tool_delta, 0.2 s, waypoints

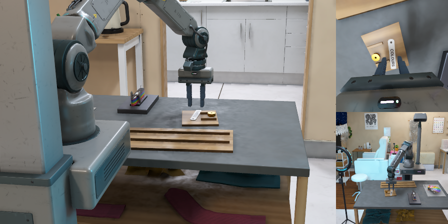R 86 455 1534, 0 100 -1, -97 1 26, 31. Base. Camera 508, -1 30 95, 100 2 0

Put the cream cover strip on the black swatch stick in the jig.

R499501510 B500500500
